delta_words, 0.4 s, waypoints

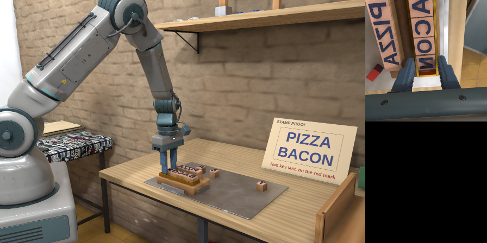R -55 370 1006, 1 100 -1, -64 -1 -77, 34. Base. Camera 433, 0 20 98, 100 2 0

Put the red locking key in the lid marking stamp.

R right 8 up 36 away 21 tipaway 8 ccw 9 tipright 11 B500500500
